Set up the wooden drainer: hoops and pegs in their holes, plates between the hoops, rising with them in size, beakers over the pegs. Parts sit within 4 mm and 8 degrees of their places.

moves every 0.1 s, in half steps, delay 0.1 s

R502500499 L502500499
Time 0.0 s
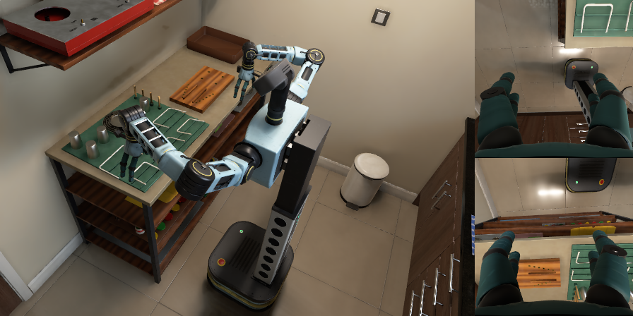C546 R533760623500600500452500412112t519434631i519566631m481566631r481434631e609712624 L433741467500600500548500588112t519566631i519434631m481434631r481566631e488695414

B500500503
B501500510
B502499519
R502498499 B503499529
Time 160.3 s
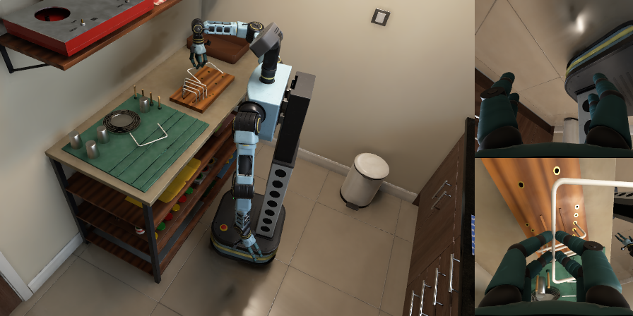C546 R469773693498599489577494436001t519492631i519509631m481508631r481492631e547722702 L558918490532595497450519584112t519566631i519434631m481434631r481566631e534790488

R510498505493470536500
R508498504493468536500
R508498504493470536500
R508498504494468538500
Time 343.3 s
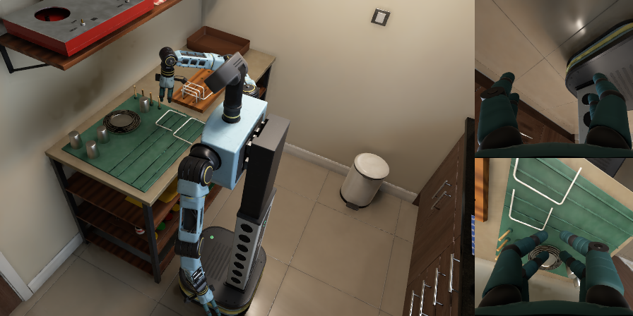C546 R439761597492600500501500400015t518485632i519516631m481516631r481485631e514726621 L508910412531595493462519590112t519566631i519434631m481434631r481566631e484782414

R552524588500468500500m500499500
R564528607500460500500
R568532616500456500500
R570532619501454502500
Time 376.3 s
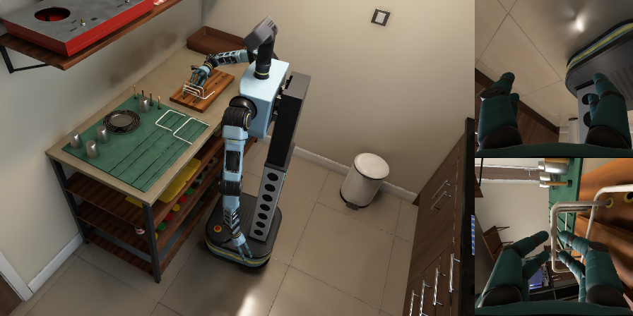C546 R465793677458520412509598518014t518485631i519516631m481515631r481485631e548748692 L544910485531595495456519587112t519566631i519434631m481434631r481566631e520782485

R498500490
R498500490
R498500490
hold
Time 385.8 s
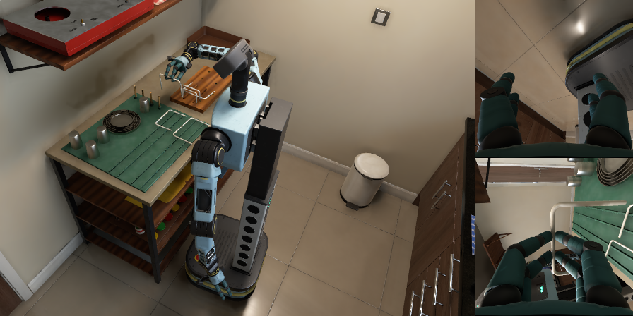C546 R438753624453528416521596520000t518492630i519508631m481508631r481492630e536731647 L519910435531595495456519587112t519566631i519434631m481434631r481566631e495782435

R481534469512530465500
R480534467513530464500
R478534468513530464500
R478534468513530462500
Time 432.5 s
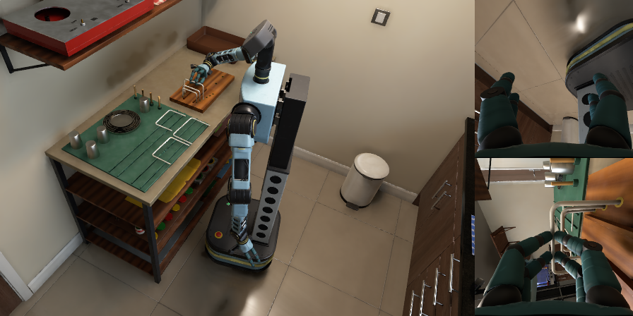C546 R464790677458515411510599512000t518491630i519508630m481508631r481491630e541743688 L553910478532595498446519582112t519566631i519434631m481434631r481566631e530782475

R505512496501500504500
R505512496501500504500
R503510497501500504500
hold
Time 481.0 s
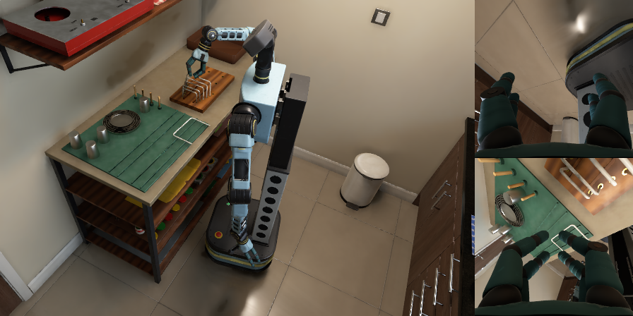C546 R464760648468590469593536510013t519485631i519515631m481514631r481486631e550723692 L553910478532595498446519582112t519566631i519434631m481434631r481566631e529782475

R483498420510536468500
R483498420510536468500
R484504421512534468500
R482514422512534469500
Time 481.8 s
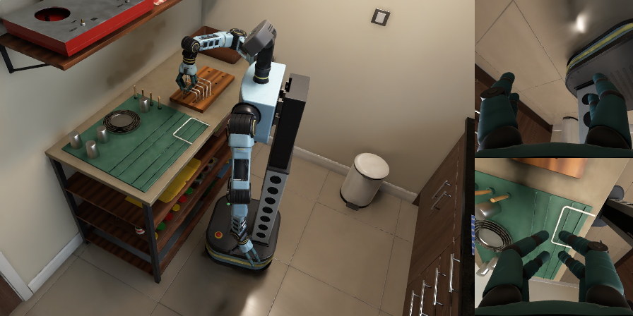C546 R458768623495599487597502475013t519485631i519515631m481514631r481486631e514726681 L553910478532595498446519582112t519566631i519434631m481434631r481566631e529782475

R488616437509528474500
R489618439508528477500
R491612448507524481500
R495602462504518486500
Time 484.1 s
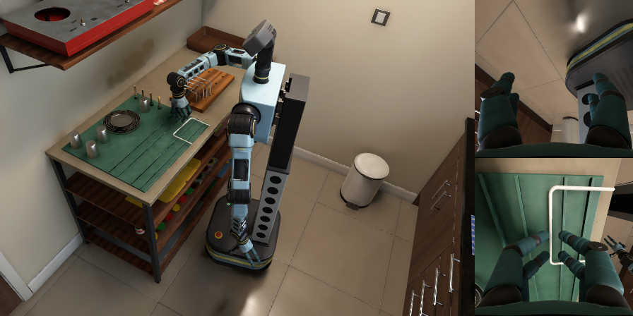C546 R455801609513599494588486454013t519485631i519515631m481514631r481485631e501739667 L553910478532595498446519582112t519566631i519434631m481434631r481566631e529782475

R503560497
R504558499500504500500
R502546499
R502532501
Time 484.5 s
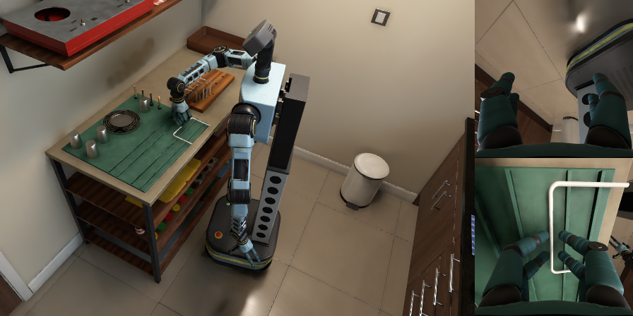C546 R455810608513599493587485452013t519485631i519515631m481514631r481485631e501742665 L553910478532595498446519582112t519566631i519434631m481434631r481566631e529782475

hold
R502506501
hold
hold
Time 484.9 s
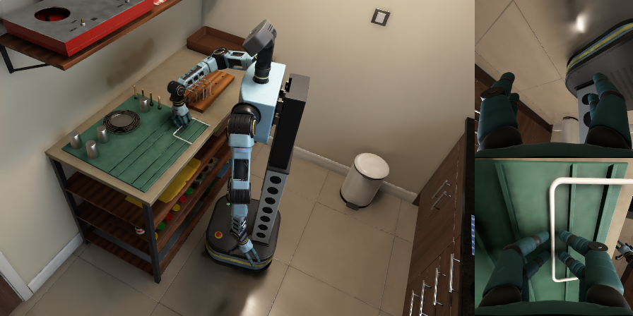C546 R455813609513599493586486452013t519485631i519515631m481514631r481485631e501743665 L553910478532595498446519582112t519566631i519434631m481434631r481566631e529782475

hold
Rt500506500i500495500m500495500r500505500
hold
Rt500506500i500495500m500495500r500505500
Rt500506500i500495500m500495500r500505500
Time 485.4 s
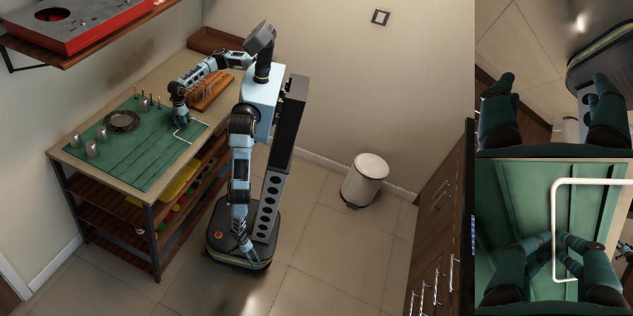C546 R455813609513599493586486452004t519491632i519511631m481510631r481490631e501743665 L553910478532595498446519582112t519566631i519434631m481434631r481566631e529782475

Rt500501500i500500499m500499500r500505500
Rt500504498i500495498m500495498r500505498
Rt500508495i500487494m500488494r500511494
Rt500512494i500481491m500481491r500516491
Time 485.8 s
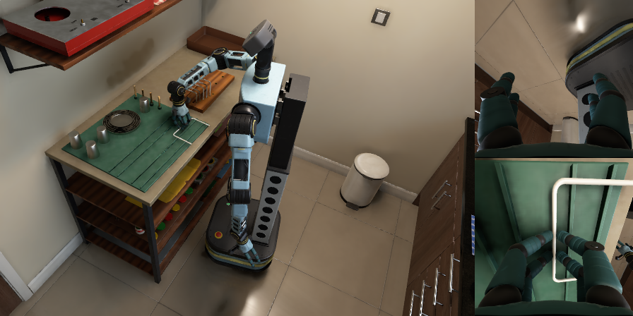C546 R455813609513599493586486452001t519493631i519510631m481509631r481492631e501743665 L553910478532595498446519582112t519566631i519434631m481434631r481566631e529782475

Rm500482490r500516491
Ri500482491m500482491
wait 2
R502498499
R502494499
R502490499
R502484499
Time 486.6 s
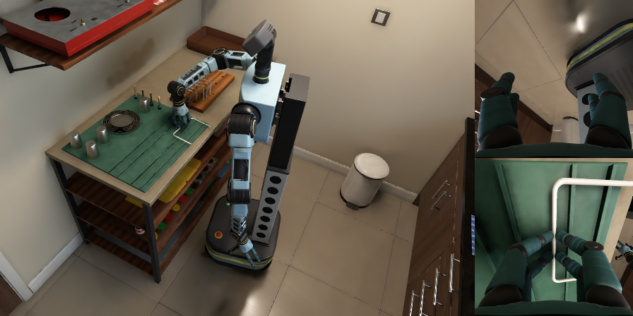C546 R455813608513599493586486452000t519493631i519510631m481509631r481492630e501742665 L553910478532595498446519582112t519566631i519434631m481434631r481566631e529782475

R502476501
R502470501
R502466501
R502470499
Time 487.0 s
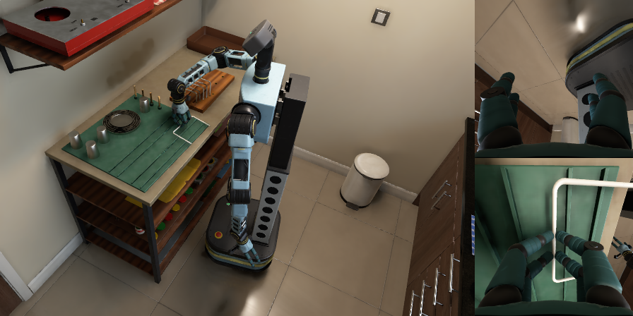C546 R455809609513599493586486452000t519493631i519510631m481509631r481492630e501741666 L553910478532595498446519582112t519566631i519434631m481434631r481566631e529782475

R500476500
hold
hold
hold
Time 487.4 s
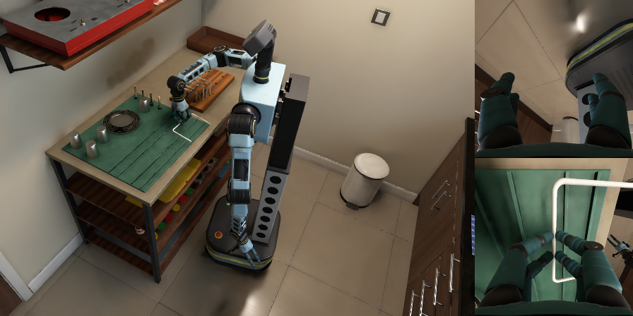C546 R455806609513599493586486452000t519493631i519510631m481509631r481492630e501740666 L553910478532595498446519582112t519566631i519434631m481434631r481566631e529782475

hold
R502478501
R502456501
R502434499
R502424499
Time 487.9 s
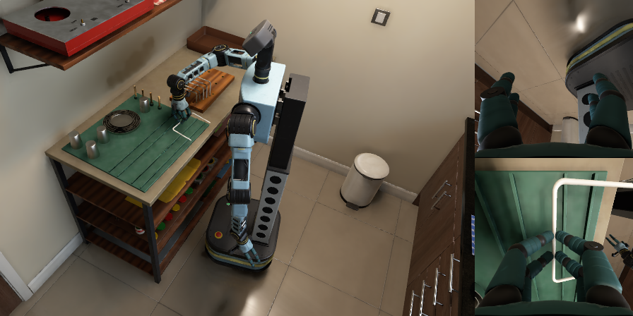C546 R455800609512599493586486452000t519493631i519510631m481509631r481492630e501737667 L553910478532595498446519582112t519566631i519434631m481434631r481566631e529782475

R502432499
R502448501
R502468501
hold
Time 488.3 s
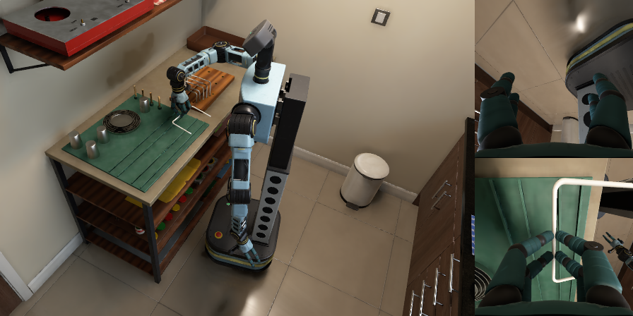C546 R455791609512599493586486452000t519493631i519510631m481509631r481492630e501734668 L553910478532595499446519582112t519566631i519434631m481434631r481566631e529782475

hold
hold
hold
B500499500
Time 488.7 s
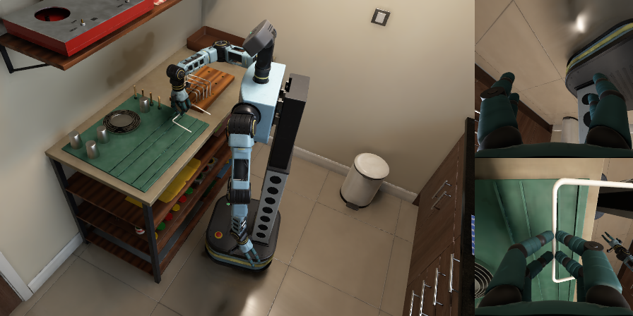C546 R455790609513599493586486452000t519493631i519510631m481509631r481492630e501733668 L553910478532595498446519582112t519566631i519434631m481434631r481566631e529782475

B498491500
B494476500
B491462500
B490456500
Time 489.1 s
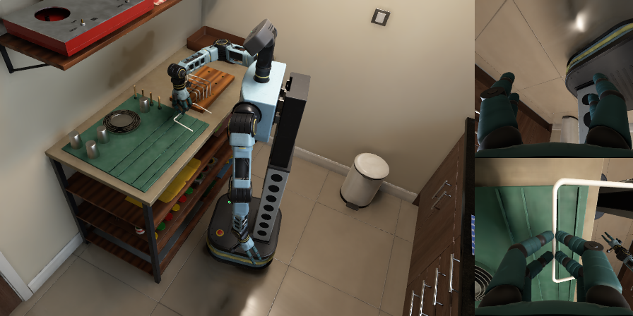C546 R459790616513599494586486452000t519493631i519510631m481509631r481492630e505733677 L557911486532595499446519582112t519566631i519434631m481434631r481566631e534782484

B491461500
B493474500
hold
hold
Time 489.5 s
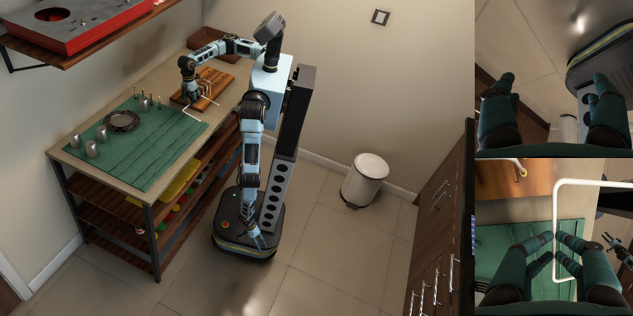C546 R465790629513599493586486452000t519493631i519510631m481509631r481492630e510734687 L563910498531595498446520582112t519566631i519434631m481434631r481566631e539782495

hold
hold
hold
hold
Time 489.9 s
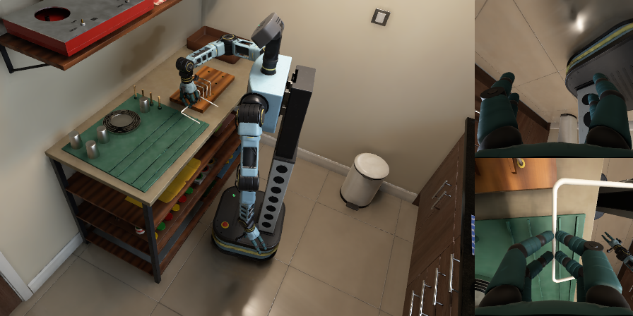C546 R464790627513599493586486452000t519493631i519510631m481509631r481492630e510733687 L562910497532595499446519582112t519566631i519434631m481434631r481566631e539782494

hold
hold
R502472508498494507500
R506440521496490514500
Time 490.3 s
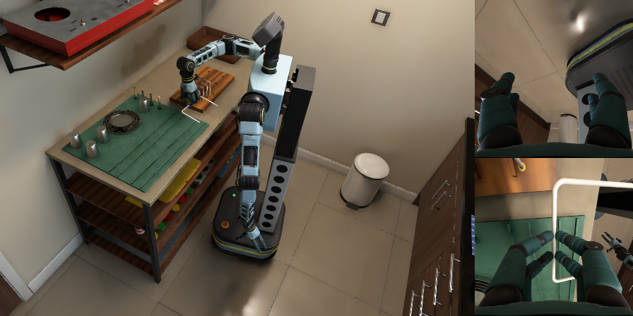C546 R464788628511599493587487453000t519493631i519510631m481509631r481492630e510733687 L562910497532595499446519582112t519566631i519434631m481434631r481566631e539782494

R509406539492484523500
R511384547489478528500
R513370552490476530500
R513368552490474532500
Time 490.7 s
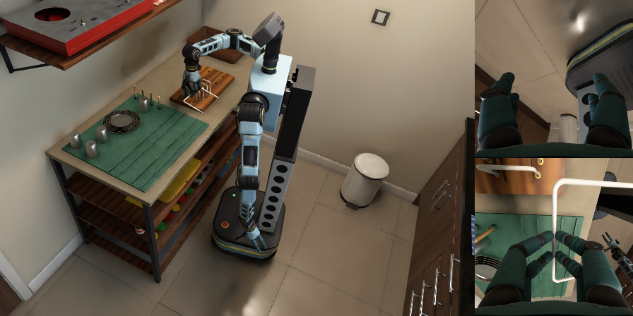C546 R466772635498599489593498463000t519493631i519510631m481509631r481492630e518727696 L562910497532595498446519582112t519566631i519434631m481434631r481566631e539782494

R511376553490474532500
R512394555489472534500
R512426557487472535500t500510496i500481491m500482491r500515493
R513460559488472537500
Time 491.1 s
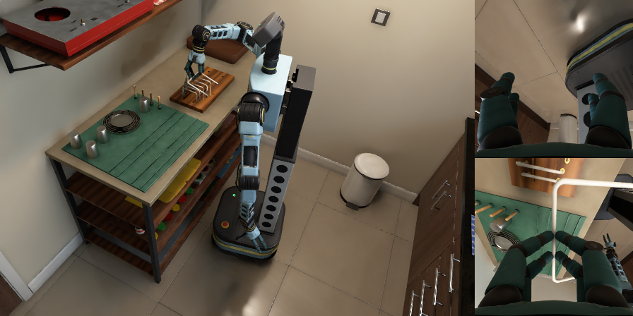C546 R467754643481596481596515477000t519493631i519509631m481509631r481492630e531722704 L562910497532595499446519582112t519566631i519434631m481434631r481566631e539782494

R513484561488472537500
R511496561488470537500
R511500561488470539500
R511500561488470539500
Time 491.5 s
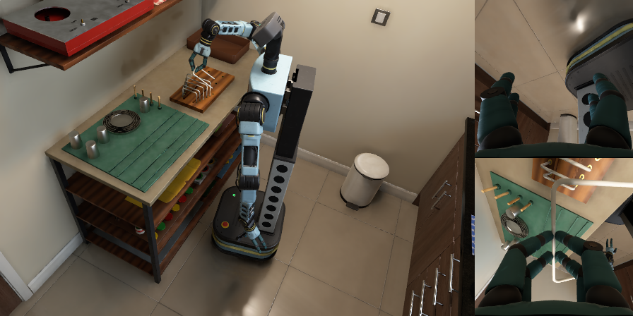C546 R468752653465589470594534492000t519492631i519509631m481508631r481492631e549723710 L562910497532595498446519582112t519566631i519434631m481434631r481566631e539782494

R513500561488470539500
R513500561486470537500
R511502561486470539500
R509502562486472539500
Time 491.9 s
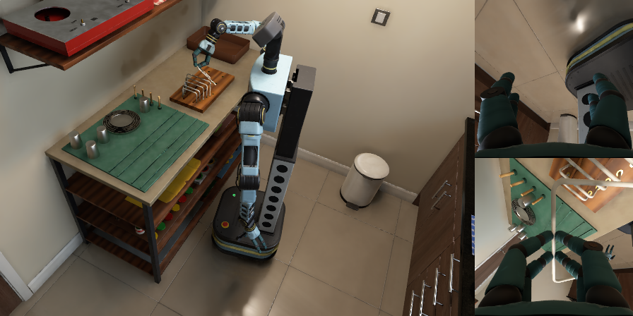C546 R470752663453577456584554504000t519492631i519509631m481508631r481492631e567721711 L562910497532595498446519582112t519566631i519434631m481434631r481566631e539782494

R510502564488472539500
R510500564488472539500
R509500562489472541500
R507500562489472541500
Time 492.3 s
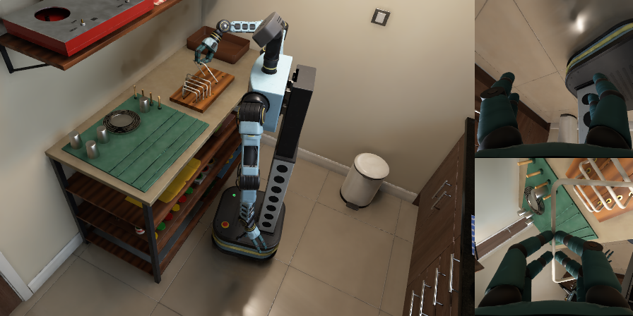C546 R471752673446562443569571512000t519492631i519509631m481508631r481492631e577719709 L562910497532595498446519582112t519566631i519434631m481434631r481566631e539782494

R509502562489470541500
R509504562486470539500
R507514560486470539500
R506528559486472539500
